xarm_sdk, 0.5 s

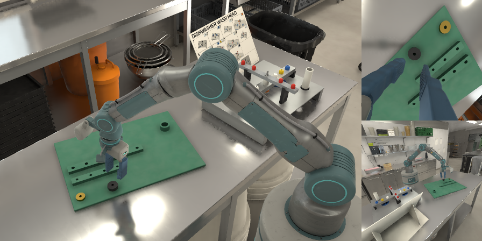R 503 485 81, 12 7 -99, 84 52 14, 39. Base. Camera -402 640 1041, 69 -32 -64, -42 -91 1
arm.set_servo_cartesian([503.4, 485.1, 81.4, 171.8, 0.3, 121.4])
arm.set_gripper_position(368)
base.move(0.0, 0.0, 0.0)

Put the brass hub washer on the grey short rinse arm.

arm.set_servo_cartesian([496.7, 593.5, 57.2, 170.9, 0.4, 111.3])
base.move(0.0, 0.1, 0.0)
